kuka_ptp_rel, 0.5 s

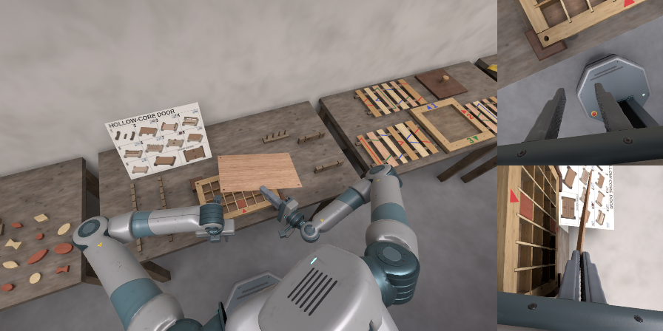R joints 58 45 -120 136 -50 -81 25, 508 -114 970, 92 38 -13, 20 -14 97, 4. L joints 71 34 -89 140 73 -96 90, 373 121 949, 0 0 -100, -26 -97 0, 49. Torso joints 787. Base. Camera 110 108 1904, 49 -19 -85, -33 -94 2

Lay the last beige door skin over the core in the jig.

R: PTP_REL {A1 -6.15, A2 -9.41, A3 -3.52, A4 -8.79, A5 -9.55, A6 -2.19, A7 -6.02}
R: GRIP(0.1)
L: PTP_REL {A1 -0.06, A2 -0.02, A3 -0.05, A4 -0.06, A5 -0.09, A6 0.02, A7 -0.03}
